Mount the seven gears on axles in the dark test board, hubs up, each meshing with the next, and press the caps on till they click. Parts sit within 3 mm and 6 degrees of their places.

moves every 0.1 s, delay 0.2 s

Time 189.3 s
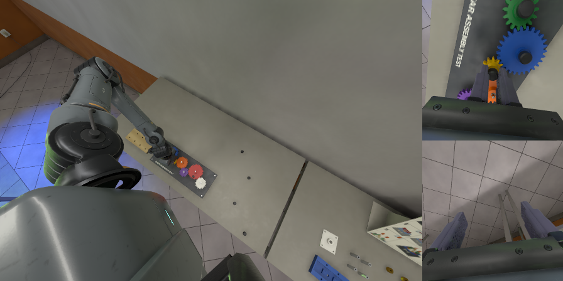C568 R537711129500600500441500581094e562573102 L440718303500600500538500592018e406591344 E554569

L500506500
L500506500
L500500499
hold
hold
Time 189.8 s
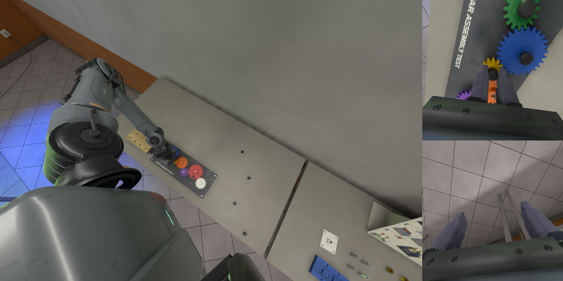C568 R537711129500600500441500581094e562573102 L440718303500600500538500592018e406591344 E554569

hold
L500500500
hold
L500500500500500500513
hold
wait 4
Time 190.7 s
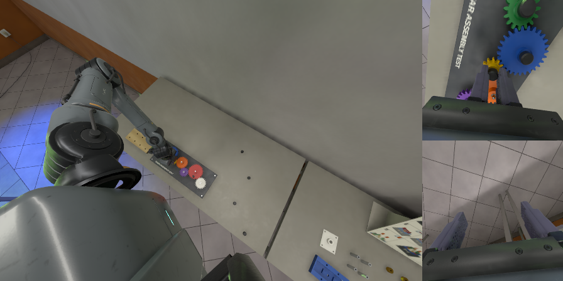C568 R537711129500600500441500581094e562573102 L440718303500600500538500592027e406591344 E554569

L500498500
L501489501
L506481502
L524483504
L543489507
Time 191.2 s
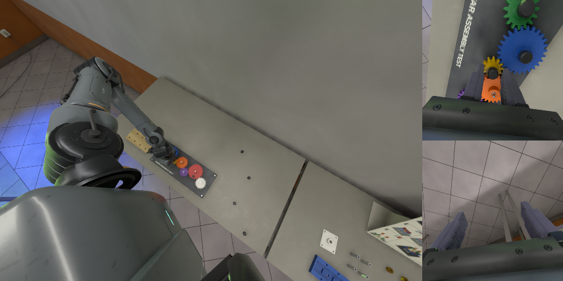C568 R537711129500600500441500581094e562573102 L441714303500600500538500592031e404588344 E554569

L552495508
L552499509
L552500508e543515507
L552500508e545513505
L553500509e543512502
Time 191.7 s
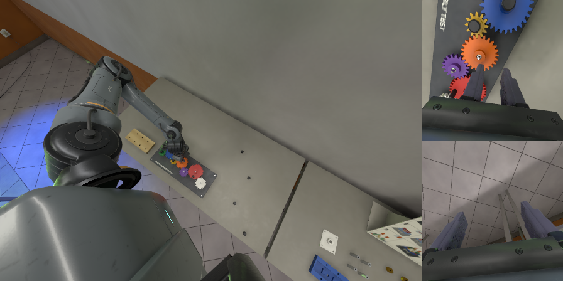C568 R537711129500600500441500581094e562573102 L467711308500600500538500592031e421595348 E554569

L552500508e542511500
L552500508e542509498
L552500509e542507496
L553500509
L552500508
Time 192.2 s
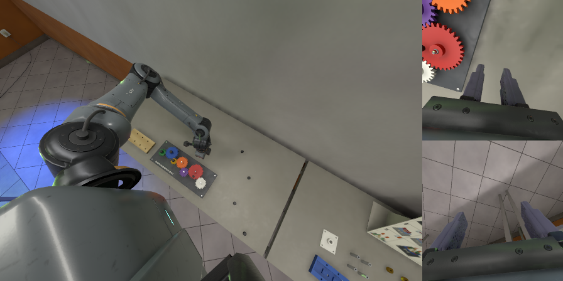C568 R537711129500600500441500581094e562573102 L497711313500600500538500592031e445600348 E554569

L552500508
L552500508500500500500
L553500508
L552501508e543500482
L551503508
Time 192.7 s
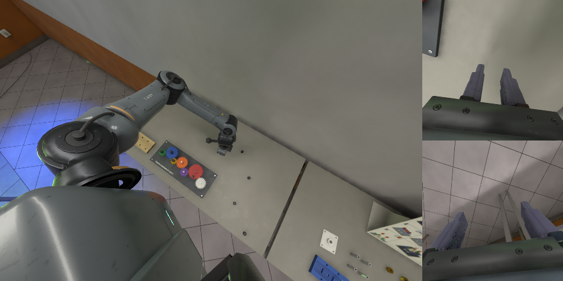C568 R537711129500600500441500581094e562573102 L524711317500600500538500592031e468603341 E554569

L550508508
L542519507
L532527505
L517527503
L505522501
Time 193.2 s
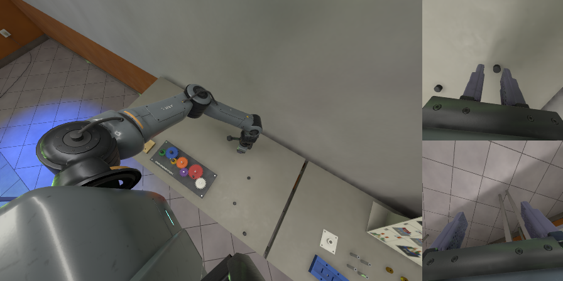C568 R537711129500600500441500581094e562573102 L550717321500600499538501593031e491607324 E554569

L499513502
hold
hold
hold
L501507500
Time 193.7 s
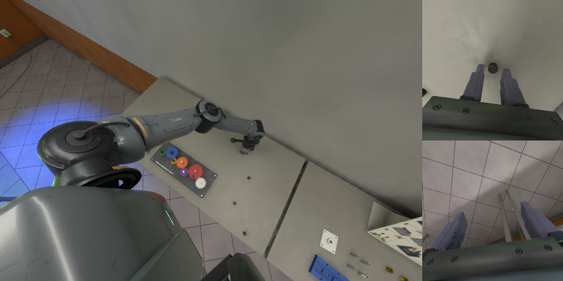C568 R537711129500600500441500581094e562573102 L553725322500600500538500592031e494610318 E554569

L501514500
L501515499
L500513500
L500508501
hold
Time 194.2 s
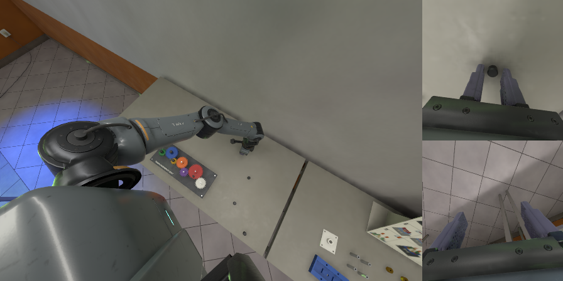C568 R537711129500600500441500581094e562573102 L553731322500600500538500592031e497614310 E554569

L500500500
L500500500500500500469
hold
hold
hold
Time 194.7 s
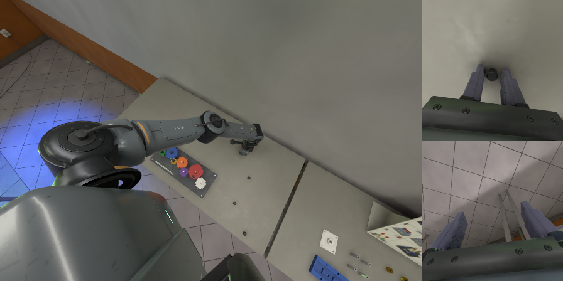C568 R537711129500600500441500581094e562573102 L553731322500600500538500592031e498614309 E554569

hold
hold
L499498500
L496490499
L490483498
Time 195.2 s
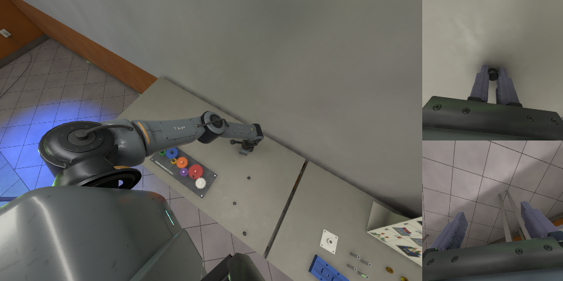C568 R537711129500600500441500581094e562573102 L553731322500600500538500592018e497614310 E554569

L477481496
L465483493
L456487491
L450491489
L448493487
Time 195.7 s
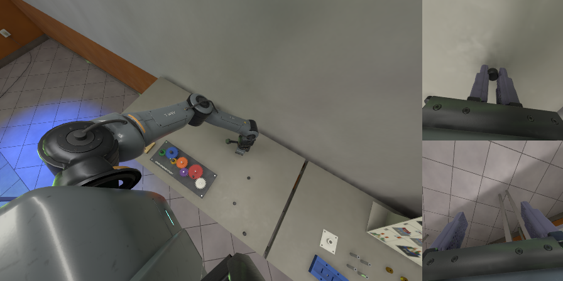C568 R537711129500600500441500581094e562573102 L541722319500600500538499593018e479610331 E554569

L448494487
L448495488
L448494489
L447494488
L448494488
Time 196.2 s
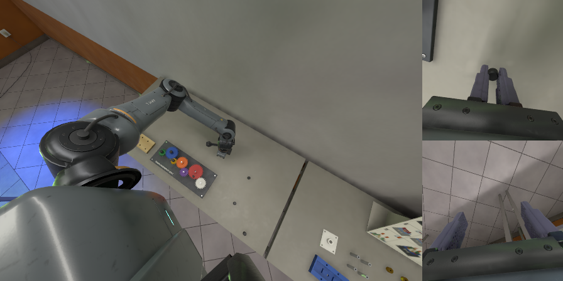C568 R537711129500600500441500581094e562573102 L512719313500600500538500593018e454608342 E554569

L448494488
L448494489
L448494489
L448494488e462485503
L450495489
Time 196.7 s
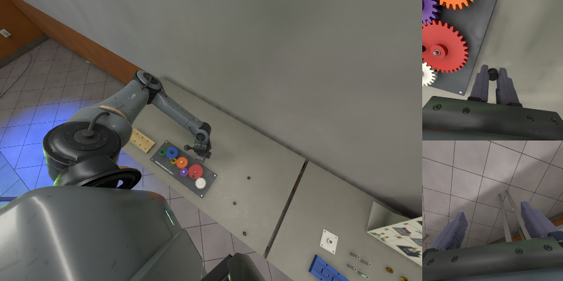C568 R537711129500600500441500581094e562573102 L480715305500600500538500592018e431603346 E554569

L453495490
L461496491
L473497494
L486500497
L495504499
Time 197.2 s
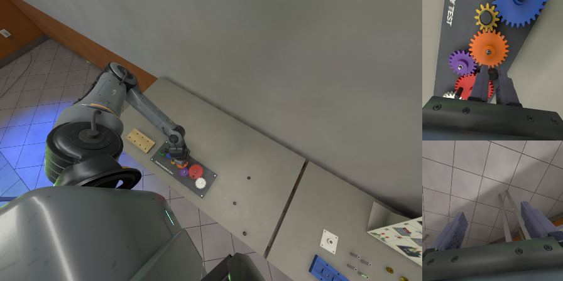C568 R537711129500600500441500581094e562573102 L458712300500600500538500592018e413595345 E554569

L499504500
L500502500
hold
hold
hold
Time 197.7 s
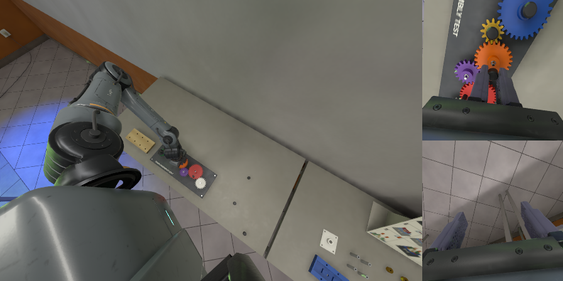C568 R537711129500600500441500581094e562573102 L455713300500600500538500592018e412596345 E554569

L498501500
L496502501
L495502502
L496502502
L497503501
L499504500
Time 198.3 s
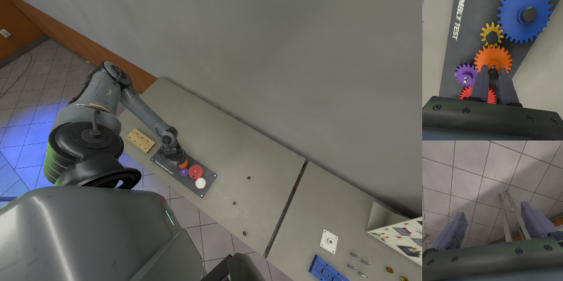C568 R537711129500600500441500581094e562573102 L453714301500600500538500592018e411595345 E554569

L501505500
L501505501
L500505501
L500505500
L500505499
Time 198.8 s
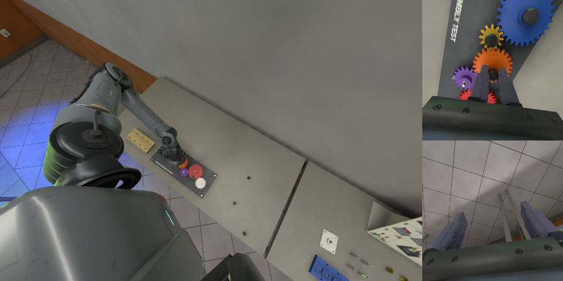C568 R537711129500600500441500581094e562573102 L453717301500600500538500592018e412596344 E554569

L500505500
L500505500
L500506500
hold
hold
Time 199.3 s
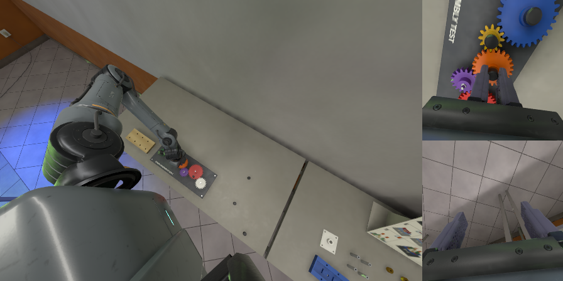C568 R537711129500600500441500581094e562573102 L453719301500600500538500592018e413598344 E554569

L500500499
hold
L500500500
hold
hold
hold
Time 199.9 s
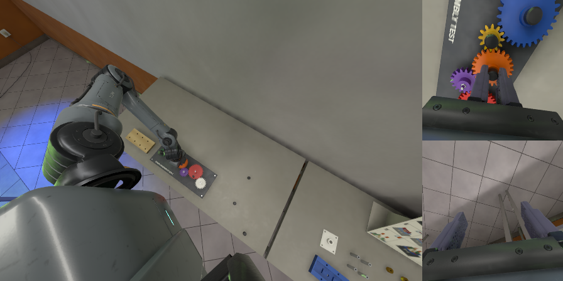C568 R537711129500600500441500581094e562573102 L453719301500600500538500592018e413598344 E554569

L499500500500500500513
hold
hold
hold
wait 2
L501496500
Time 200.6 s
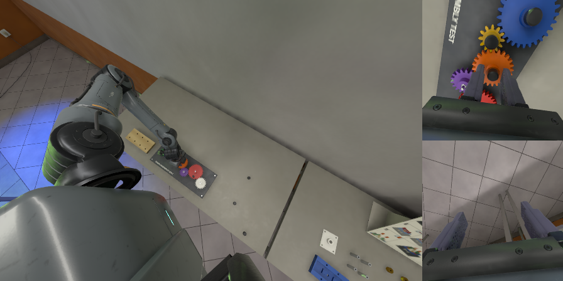C568 R537711129500600500441500581094e562573102 L453719301500600500538500592031e412597344 E554569

L503487500
L512482498
L529484494
L543490491
L549496489
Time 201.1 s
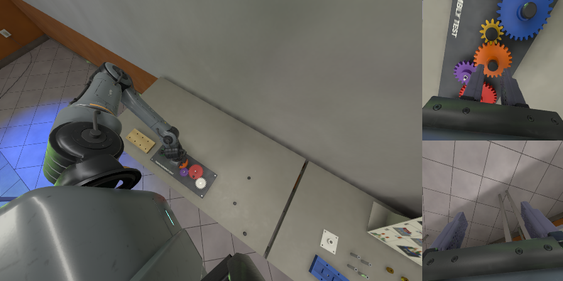C568 R537711129500600500441500581094e562573102 L462712299500600500538500592031e415597345 E554569

L550499489
L550500489e551519496
L549500489
L550500490
L550500489
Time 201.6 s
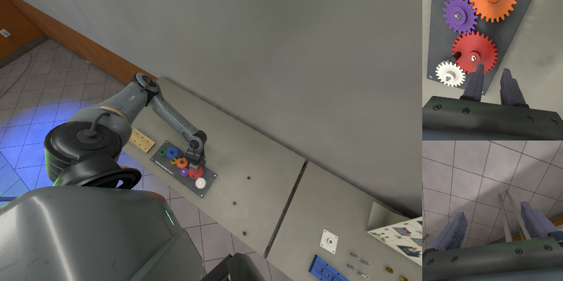C568 R537711129500600500441500581094e562573102 L490711293500600500538500592031e441608344 E554569

L550500489
L550500489
L549500489
L549500489e543502481
L550500490
